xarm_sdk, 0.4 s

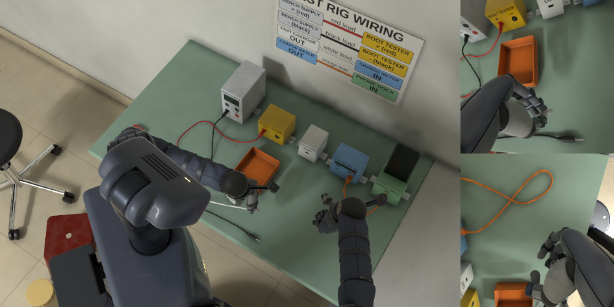R 526 116 149, -3 86 -51, -7 -51 -86, 11, tips 18 29 106, 17 66 107, 6 43 74, -10 41 66, -21 39 60. L 349 220 79, -5 -34 -94, -50 -81 32, 2, tips 15 -37 124, 23 -54 126, 6 -54 125, -10 -42 57, -22 -42 52. Base. Camera 72 -418 1569, 17 48 -86, 93 -38 -3
right.set_servo_cartesian([526.3, 115.5, 148.6, -120.9, 4.3, -0.5])
right.set_gripper_position(94)
right.move_thumb(17.5, 28.8, 106.4)
right.move_index(17.4, 65.6, 107.5)
right.move_middle(6.1, 43.2, 73.7)
right.move_ring(-9.9, 40.6, 65.5)
right.move_little(-21.5, 38.8, 59.7)
left.set_servo_cartesian([349.4, 219.5, 78.8, 161.4, -7.2, -29.5])
left.set_gripper_position(19)
left.move_thumb(15.3, -36.8, 124.1)
left.move_index(23.3, -53.6, 126.1)
left.move_middle(5.5, -54.4, 125.4)
left.move_ring(-9.6, -41.6, 56.6)
left.move_little(-21.8, -41.5, 51.5)
base.move(0.0, 0.0, 0.0)

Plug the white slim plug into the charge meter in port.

right.set_servo_cartesian([526.2, 115.5, 148.5, -120.9, 4.3, -0.5])
right.set_gripper_position(97)
right.move_thumb(17.8, 28.1, 106.8)
right.move_index(17.3, 65.9, 107.3)
right.move_middle(5.8, 43.2, 74.1)
right.move_ring(-9.9, 40.6, 65.4)
right.move_little(-20.9, 38.9, 59.1)
left.set_servo_cartesian([388.5, 197.8, 88.1, 149.4, -7.1, -15.4])
left.set_gripper_position(0)
left.move_thumb(16.2, -50.8, 119.1)
left.move_index(21.6, -45.4, 123.0)
left.move_middle(5.3, -48.0, 122.5)
left.move_ring(-10.6, -42.6, 55.6)
left.move_little(-21.3, -40.9, 52.1)
